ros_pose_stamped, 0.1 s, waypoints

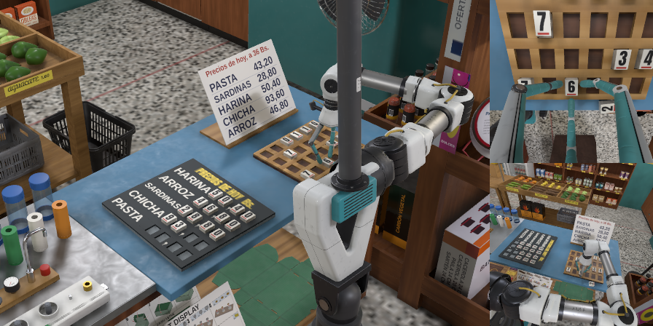R 430 -424 35, 0 0 -100, -46 -89 0, 41, tips 0 -27 199, 24 14 200, -23 13 200. Base. Camera -830 1106 1383, 60 -56 -57, -67 -74 1
pose: {position: {x: 0.4301, y: -0.4245, z: 0.0355}, orientation: {x: -0.972, y: 0.235, z: -0.001, w: 0.000}}
gripper: {position: 0.0415}
thumb: {thumb_x: 0.0000, thumb_y: -0.0271, thumb_z: 0.1994}
index: {index_x: 0.0236, index_y: 0.0139, index_z: 0.1995}
middle: {middle_x: -0.0234, middle_y: 0.0135, middle_z: 0.1996}
base: {forward: 0.0000, left: 0.0000, turn_left: 0.000}

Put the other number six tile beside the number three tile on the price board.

pose: {position: {x: 0.4301, y: -0.4238, z: 0.0293}, orientation: {x: -0.971, y: 0.238, z: 0.000, w: -0.002}}
gripper: {position: 0.0414}
index: {index_x: 0.0238, index_y: 0.0139, index_z: 0.1995}
middle: {middle_x: -0.0236, middle_y: 0.0135, middle_z: 0.1995}
base: {forward: 0.0001, left: -0.0001, turn_left: 0.000}
